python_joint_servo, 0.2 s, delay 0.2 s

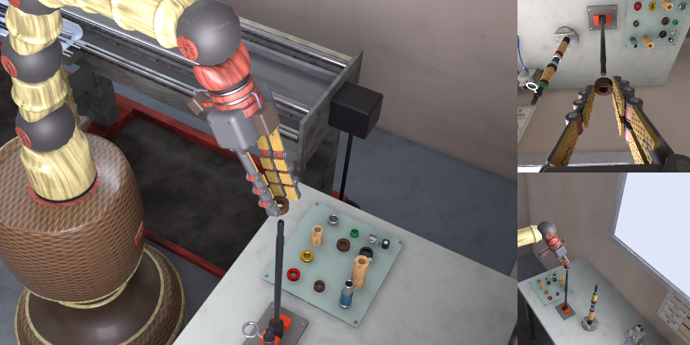R joints 30 12 5 66 4 74 -10, 617 -316 435, 37 -14 -92, 34 94 0, 28. Torso joints 17. Camera 707 -913 1166, -13 65 -75, 98 20 0
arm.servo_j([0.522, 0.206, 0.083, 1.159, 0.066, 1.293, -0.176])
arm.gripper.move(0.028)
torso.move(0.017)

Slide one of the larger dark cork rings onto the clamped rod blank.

arm.servo_j([0.519, 0.188, 0.115, 1.212, 0.066, 1.227, -0.177])
arm.gripper.move(0.022)
